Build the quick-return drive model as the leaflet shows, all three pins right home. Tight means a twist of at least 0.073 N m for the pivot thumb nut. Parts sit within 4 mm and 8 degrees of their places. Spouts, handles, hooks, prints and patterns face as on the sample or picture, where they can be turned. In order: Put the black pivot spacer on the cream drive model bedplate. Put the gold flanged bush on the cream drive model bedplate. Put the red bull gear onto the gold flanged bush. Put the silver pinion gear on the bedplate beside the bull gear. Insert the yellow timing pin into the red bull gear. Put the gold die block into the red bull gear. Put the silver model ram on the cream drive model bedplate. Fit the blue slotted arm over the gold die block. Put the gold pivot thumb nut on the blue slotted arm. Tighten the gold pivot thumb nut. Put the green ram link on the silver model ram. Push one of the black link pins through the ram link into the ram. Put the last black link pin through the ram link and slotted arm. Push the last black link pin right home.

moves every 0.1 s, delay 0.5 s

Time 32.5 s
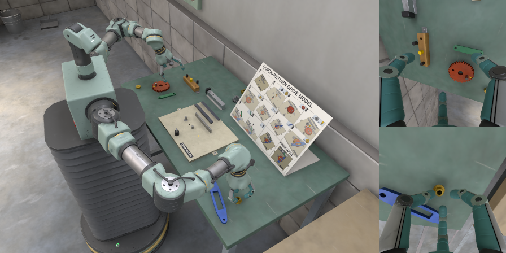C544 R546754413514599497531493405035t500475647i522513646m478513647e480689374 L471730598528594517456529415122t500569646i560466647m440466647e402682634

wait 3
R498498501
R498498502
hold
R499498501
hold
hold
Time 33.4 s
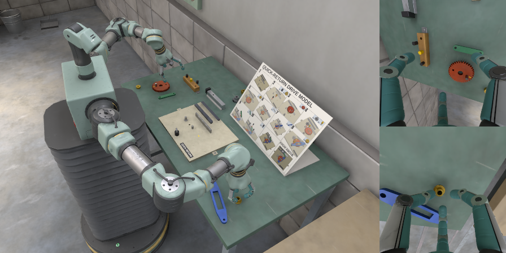C544 R546754413514599497531493405035t500475647i522513646m478513647e480689374 L471730598528594517456529415122t500569646i560466647m440466647e402682634

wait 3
R498508501500501500500
R498517502
R498523502
R499521501
R499513500
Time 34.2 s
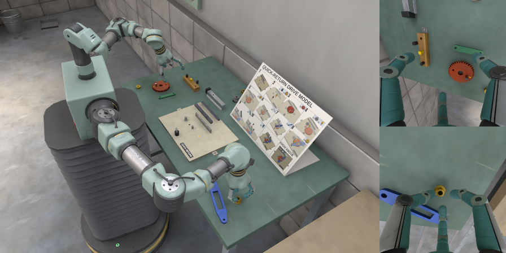C544 R546754414514599497531493405035t500475647i522513646m478513647e480689374 L471730598528594517456529415122t500569646i560466647m440466647e402682634

R499505500500500500500
hold
Rt500504500i497498500m504498500
Rt500505500i496498500
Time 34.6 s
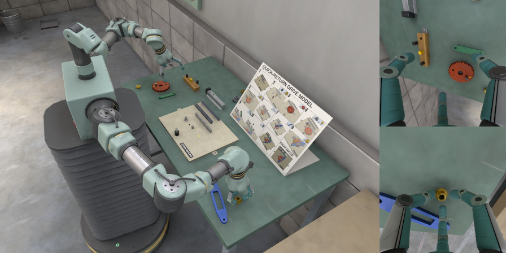C544 R545759414514599497530493405035t500475647i522513646m478513647e481690375 L471730598528594517456529415122t500569646i560466647m440466647e402682634

Rt500505500i496498500m504497500
Rt500505500i496498500m505497500
Rt500505500i496498500
Rt500505500i496498500m505497500
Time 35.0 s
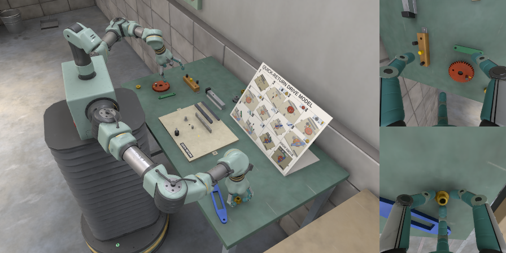C544 R545763414514599497530493405035t500475647i522513646m478513647e481692375 L471730598528594517456529415122t500569646i560466647m440466647e402682634

Rt500505500i496498500m505497500
Rt500501500i496497500m505497500
Rt500503498i496498498m504497497
Rt500506497i492495496m508495495
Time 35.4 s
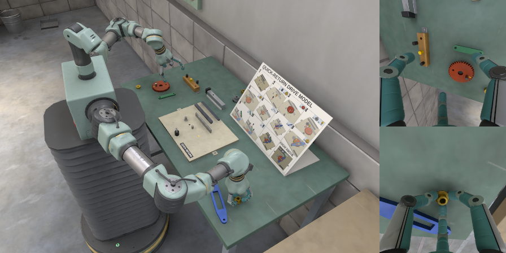C544 R545763414514599497530493405023t500481647i518510647m483509647e481692375 L471730598528594517456529415122t500569646i560466647m440466647e402682634

R499500500t500510495i489494493m511493492
hold
hold
Ri491495495
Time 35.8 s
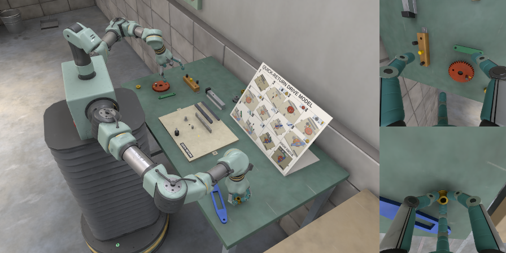C544 R545762414514599497530493405019t500483647i516509647m485509648e481691375 L471730598528594517456529415122t500569646i560466647m440466647e402682634

hold
hold
R499485500
R499469500
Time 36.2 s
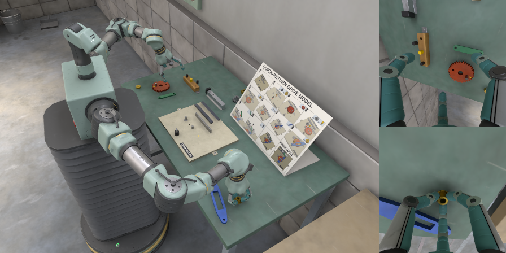C544 R545762414513599497530493405017t500484646i514508646m486509647e481692375 L471730598528594517456529415122t500569646i560466647m440466647e402682634

R498452502
R496445507500499500500
R490453519500496500500
R484467533499494501500
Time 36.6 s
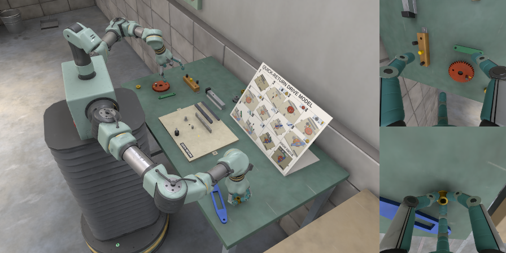C544 R545762414513599497530493405017t500484646i514509646m486509647e481692375 L471730598528594517456529415122t500569646i560466647m440466647e402682634

R478483548499491501500
R475492556500489501500
R473497560500488501500i491493495m510493495
R472498561500488501500
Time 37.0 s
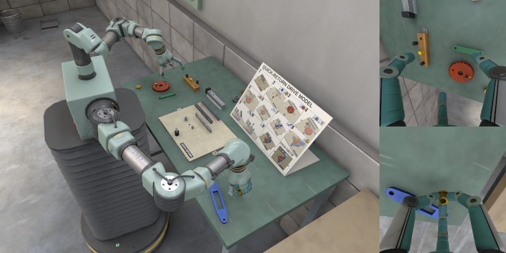C544 R545747416514599497530493405016t500484646i514509646m487508646e480687374 L471730598528594517456529415122t500569646i560466647m440466647e402682634

R471498562500488501500
R471499562500488501500
R471499561500488501500
R472499561500488501500
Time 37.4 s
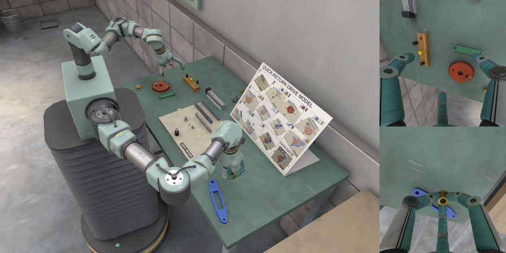C544 R538741432513599498541493409016t500484646i514509646m487508646e484685378 L471730598528594517456529415122t500569646i560466647m440466647e402682634

R472498561501488501500
R472498561501488501500
R472498561501488501500
R471499561500488501500
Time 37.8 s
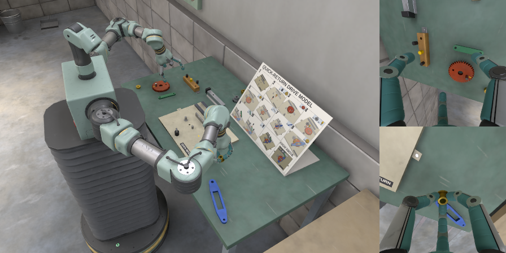C544 R528741454512599499554493416016t500484646i514508646m487508646e493686388 L471730598528594517456529415122t500569646i560466647m440466647e402682634

R471499561500488501500
R472499561500488500500
R472498561501488500500
R473499559501489500500
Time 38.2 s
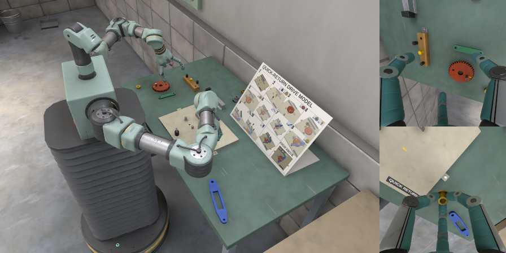C544 R519741476511599501566494425016t500484646i514508646m487508646e503687403 L471730598528594517456529415122t500569646i560466647m440466647e402682634

R476503550501490500500
R481508539500492500500
R487515525501495500500
R493520514501497500500
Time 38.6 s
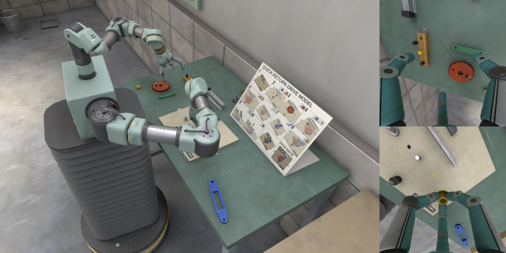C544 R509741499510599502576494436016t500484646i514508646m487508646e510687425 L471730598528594517456529415122t500569646i560466647m440466647e402682634

R497525505
R499524500e498523501
R499517499i492493496m509494496e499518498
hold
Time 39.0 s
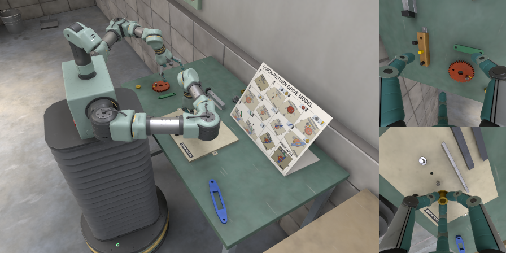C544 R501743516510599504583494445016t500484646i514508646m487508646e512687444 L471730598528594517456529415122t500569646i560466647m440466647e402682634

hold
hold
hold
hold
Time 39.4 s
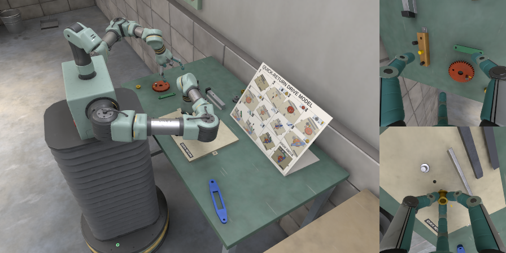C544 R500751519510599504584494447016t500484646i514508646m487508646e511693448 L471730598528594517456529415122t500569646i560466647m440466647e402682634

hold
hold
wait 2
R499499498
Rt500509496i490494495m508493495
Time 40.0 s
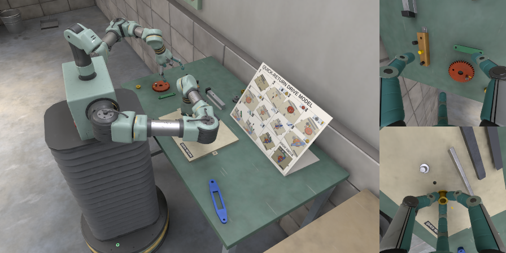C544 R500753519510599505584494447016t500484646i515508646m487508646e511695448 L471730598528594517456529415122t500569646i560466647m440466647e402683634

R500500497
hold
R500499498
hold
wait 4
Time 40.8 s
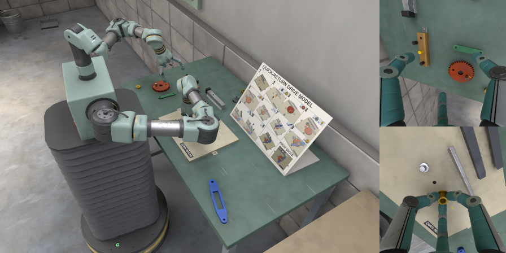C544 R500753519510599505584494447016t500484646i515508646m487507646e511695447 L471730598528594517456529415122t500569646i560466647m440466647e402683634

R499502499500500501500
R499505499
R499507498
R499508498
R499511498
R499515498
R500516498500500501500i490495495m510495496
hold
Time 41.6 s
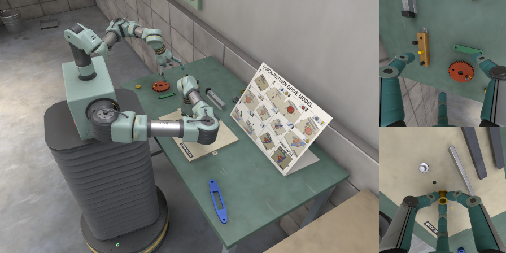C544 R500753519509599505584495447016t500484646i515508646m487507646e511696447 L471730598528594517456529415122t500569646i560466647m440466647e402683634

R500514498
hold
hold
R500508498
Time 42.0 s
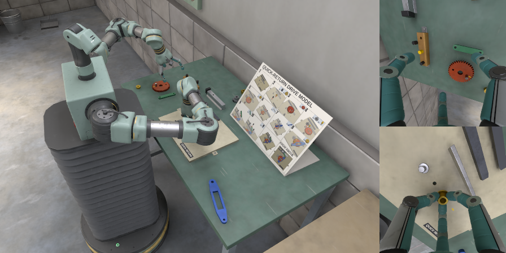C544 R500755519509599505584495447015t500484646i515508646m488506644e511697447 L471729598529594517456529415122t500569646i560466647m440466647e402683634

R500503498
R500498498
R499494498
R499493498
hold
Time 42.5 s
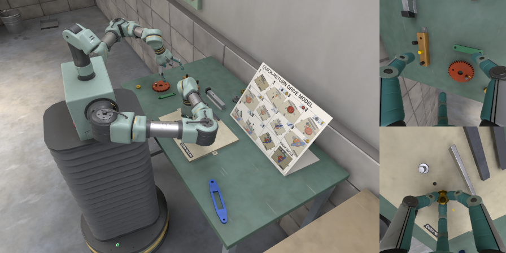C544 R500755519509599505584496446015t500484646i516508646m490506642e511697447 L471730598529594517456529415122t500569646i560466647m440466647e402683634

Rt500509496i490494495m510494494
hold
Rt500508496m511493493
hold
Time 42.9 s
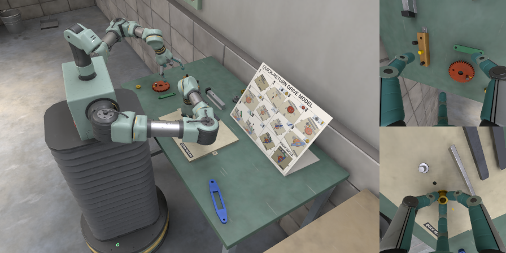C544 R500755519508600504584496447016t500483647i515508646m489507645e511696447 L471730598528594517456529415122t500569646i560466647m440466647e402683634

hold
hold
hold
R500501497499500502500i490496496
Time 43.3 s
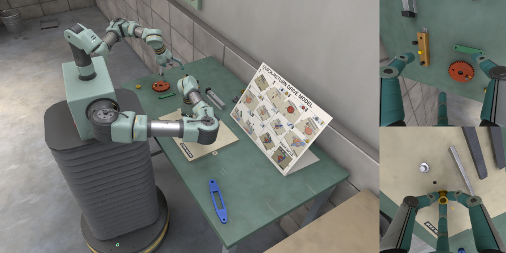C544 R500754519508600505584496447016t500484647i515508646m488507646e511695447 L471730598528594517456529415122t500569646i560466647m440466647e402683634

R500504497498500504500
R500506497498500504500
R500508498
R499511498t500508497m511493493
R499512499
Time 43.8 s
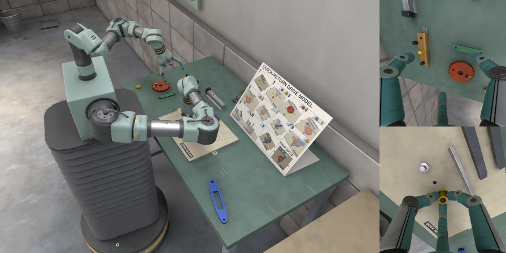C544 R500754519508600505584496447016t500483647i515508646m488507645e511695447 L471730598528594517456529415122t500569646i560466647m440466647e402683634

R499509499
hold
hold
hold
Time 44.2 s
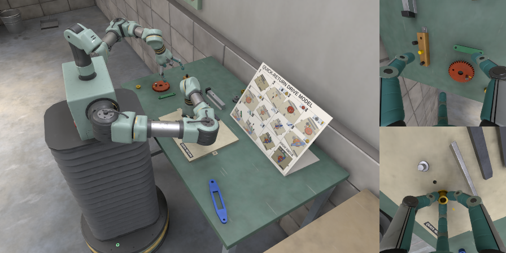C544 R500756518504600503585498447016t500484646i515508646m488507645e511697447 L471730598528594517456529415122t500569646i560466647m440466647e402683634

Rt500506497i493496497m509495495
Rt500502499i498499499m503498498
Rt500499500i501500500m499500500
Rt500498500i502501500m498501500
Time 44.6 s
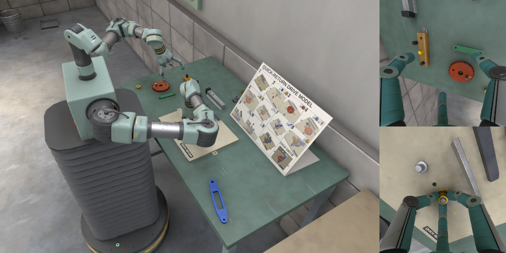C544 R500759518504600503585498447016t500484647i515508646m488507645e510699447 L471730598528594517456529415122t500569646i560466647m440466647e402683634

Rt500497500i503502500m497501500
Rt500496500i503502500m497502500
Rt500497500i502501500m498501500
Ri500501500m497502501
hold
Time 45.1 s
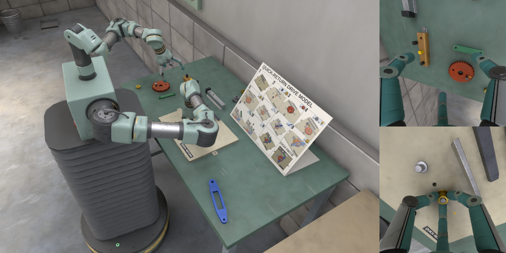C544 R500759518504600503585498447018t500482647i516509647m487507645e510699447 L471730598528594517456529415122t500569646i560466647m440466647e402683634

Rm497502501
hold
hold
R500485499 L493500504498500504500
R500470498 L485501510495500509500
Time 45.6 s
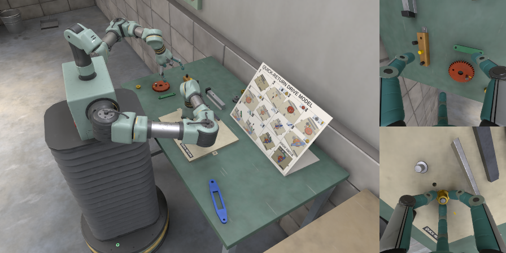C544 R500759518504600503585498447026t500478647i519511646m483510646e510699447 L471730598528594517456529415122t500569646i560466647m440466647e402683634

R500453498 L473503520493500514500
R499446496500501499500t500496500i504502500m496502500e503467499 L465505527491500516500
R501450490501504498500t500488500i511506500m489506500e502473492 L463509529491500516500
R503461482503508497500t500480500i518510500m482510500e501482482 L467512525491500514500
R507476471506512495500t500480499i518510500m483510500 L478521515493501509500
R510487463508515493500m488507500 L488530507496501505500
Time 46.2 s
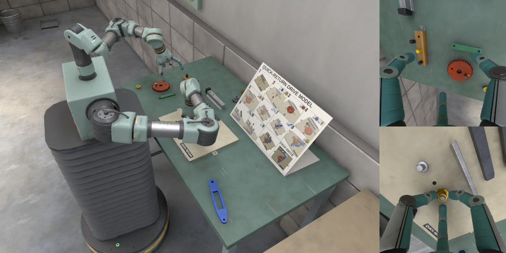C544 R501755518504600503585498447027t500478647i519511646m481511646e511696447 L469730600524596515455525414122t500569646i560466647m440466647e400682634

R511494458508518492500t500494500 L496536501498500503500
R511495457508519492500 L499538499
R511496457507519492500 L499537499
R511496457507519493500 L499532499500500500500
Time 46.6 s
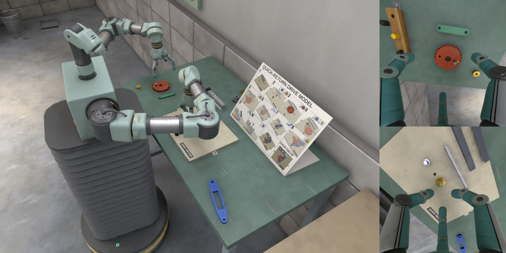C544 R501738515507600504582497443048t500467647i527516647m473516646e512686444 L457734610506600504452506413122t500569646i560466647m440466647e390682636

R512496456506520495500 L499520499
R513496454505520496500
R513496452503521498500
R513495452502521499500
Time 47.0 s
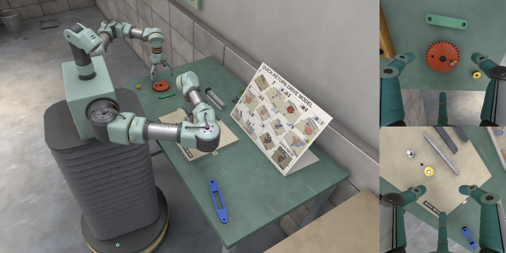C544 R505735502517598511569496427074t500454647i539522646m461522646e510686428 L454746611500600500451500413122t500569646i560466647m440466647e387687636

R514495452502522501500
R514495451502522501500
R514495451502522501500
R514495451502522500500
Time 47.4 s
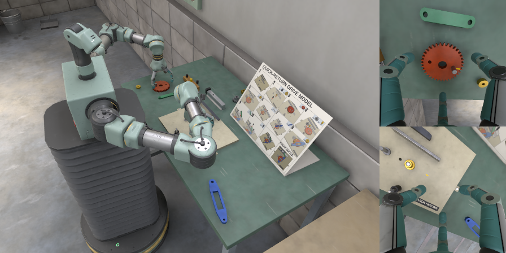C544 R509734489526596513552498414075t500454647i539523646m461522646e506687410 L454754612500600500451500413122t500569646i560466647m440466647e387690636

R514495451502522499500
R514496451502522499500
R514496452503522499500
R513495455503521499500
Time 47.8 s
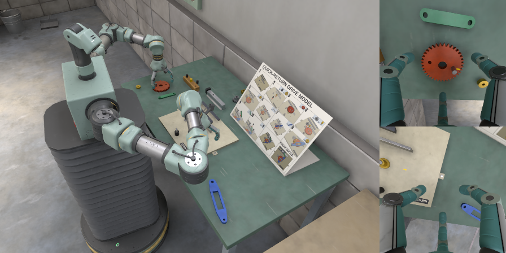C544 R515732470530595508524501403075t500454647i539523646m461522646e498686395 L454755611500600500451500413122t500569646i560466647m440466647e387690636

R511496461502517499500
R508496470501513499500
R504498483500508499500
R501498493
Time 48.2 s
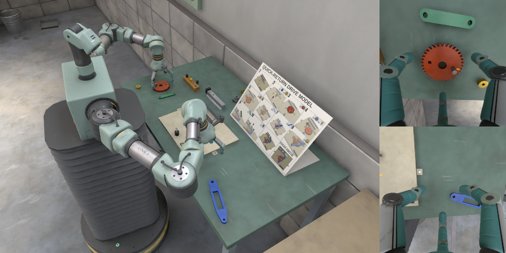C544 R520731452532595503497504400075t500454647i539523646m461522646e488686382 L454754611500600500451500413122t500569646i560466647m440466647e387690636

hold
hold
L499499500
hold
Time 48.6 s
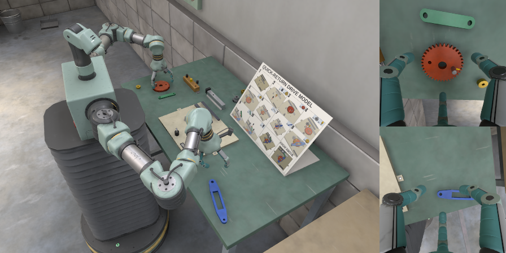C544 R524730437533594498475507403075t500454647i539523646m461522646e480685374 L454754611500600500451500413122t500569646i560466647m440466647e388690636

hold
R499499501
hold
hold
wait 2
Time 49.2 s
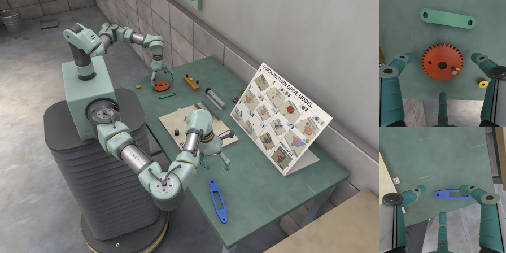C544 R525730436533594497472507404075t500454647i539523646m461522646e479685373 L454755611500600500451500413122t500569646i560466647m440466647e388690636

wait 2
L499509500
L499518500
L498524499
L499522499
L499514500
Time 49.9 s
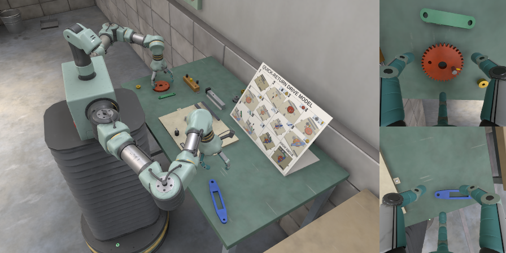C544 R525730436533594497472507404075t500454647i539523646m461522646e479685373 L454755611500600500451500413122t500569646i560466647m440466647e388690636

L499506500
hold
Lt500496500i497502500m503501500
Lt500495500i496502500m504502500
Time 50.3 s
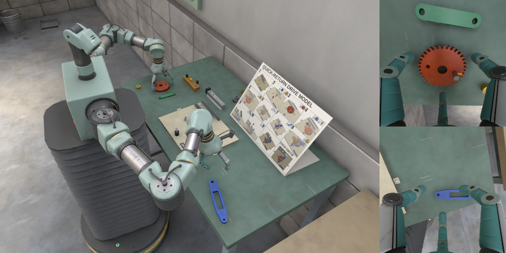C544 R525730436533594497472507404075t500454647i539523646m461522646e479685373 L454761611500600500451500413122t500569646i560466647m440466647e388692636

Lt500495500
Lt500497500i496502500m504502500
Lt500498500i496502500m504502500
Li496502500m504503500
Lt500498500i496502500m505503500
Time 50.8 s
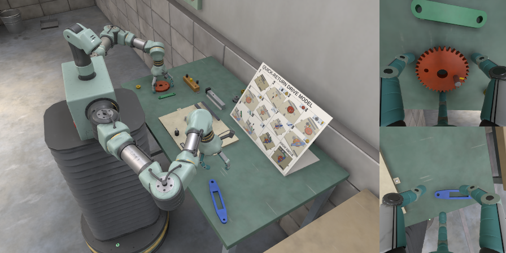C544 R525730436533594497472507404075t500454647i539523646m461522646e479685373 L454764611500600500451500413120t500568646i559466647m441466647e388694635

Lt500497500i495503500m505503500
Lt500497500m505503500
Lt500497500i501500500m505503500
Lt500497500i501499500m501500500
Lt500497501i493504501m507504501
Lt500488500i480511499m518511499
Lt500479499i469518496m530517496
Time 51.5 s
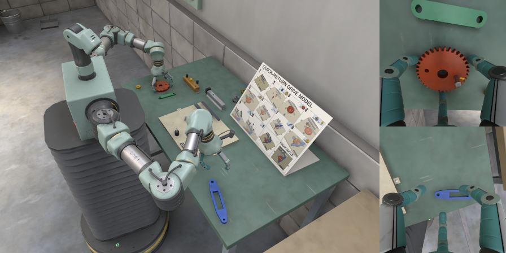C544 R525730436533594497472507404075t500454647i539523646m461522646e479685373 L454763611500600500451500413105t500562646i552470646m448470646e388694635

Lt500476498i468518494m532518494
Li469517495
hold
Lm531517495
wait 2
L499485500
L499469499
L500451498500499500500
L501445495500497500500
L506452486500493500500
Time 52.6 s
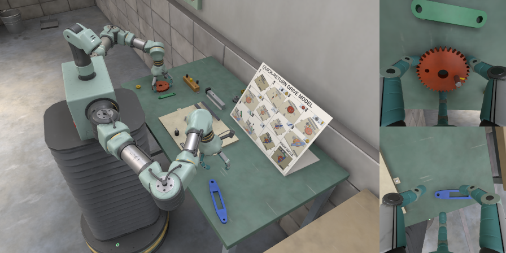C544 R525730436533594497472507404075t500454647i539523646m461522646e479685373 L454763611500600500451500413099t500558647i550472647m451472646e388694635

L511466477500488500500
L516482468500483500500
L519492462500479500500
L520497459500477500500i468516495
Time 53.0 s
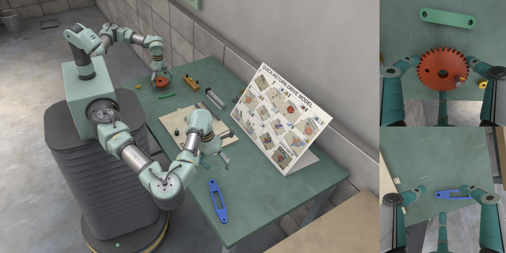C544 R525730436533594497472507404075t500454647i539523646m461522646e479685373 L454755611500600500452500413098t500558647i550472647m451472646e388690636

L520498458500477500500
L520498458500477500500
L520498458500477500500
L520498458500477500500
